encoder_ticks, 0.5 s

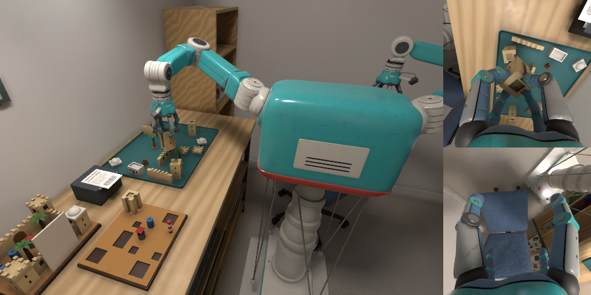R joints 94 75 -59 125 115 -99 -15, 345 -240 260, 0 0 -100, 0 100 0, 126, tips 0 -73 123, 72 0 123, 0 72 123, -72 0 123. L joints 99 73 86 127 70 87 -35, -79 550 207, 1 0 -100, -83 55 -1, 28, tips 0 16 123, 24 0 123, 0 -25 123, -17 0 123. Torso joints 371. Base. Camera -759 158 632, 81 22 -54, 27 -96 1
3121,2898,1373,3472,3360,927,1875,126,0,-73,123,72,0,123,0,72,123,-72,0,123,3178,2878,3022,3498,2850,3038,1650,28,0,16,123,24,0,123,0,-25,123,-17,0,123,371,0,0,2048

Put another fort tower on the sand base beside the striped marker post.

3121,2898,1373,3473,3360,927,1876,126,0,-73,123,72,0,123,0,72,123,-72,0,123,3183,3188,2992,3413,2880,2998,1615,13,0,5,117,9,0,116,0,-8,115,-1,0,115,371,0,0,2048
